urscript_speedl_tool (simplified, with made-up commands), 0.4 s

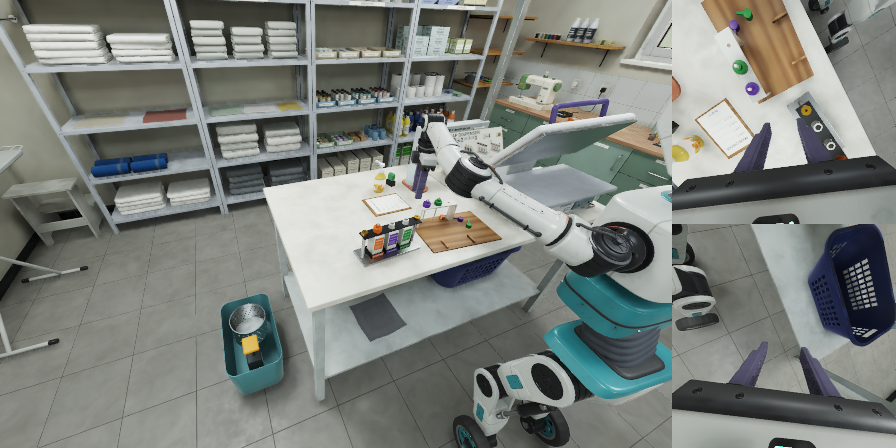R 1112 882 801, -16 93 33, 18 -30 94, 60. L 325 546 924, 0 100 0, -4 0 -100, 48. Base. Camera 1610, 2 61 79, 100 -3 0

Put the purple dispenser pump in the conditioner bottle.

right: speedl(in_tool([0.000, 0.000, 0.000, 0.00, 0.00, 0.00]), a=5)
right: rq_move(136)
left: speedl(in_tool([0.151, -0.131, 0.051, 0.01, 0.00, -0.71]), a=5)
left: rq_move(160)
set_base([0.000, 0.000, 0.000])
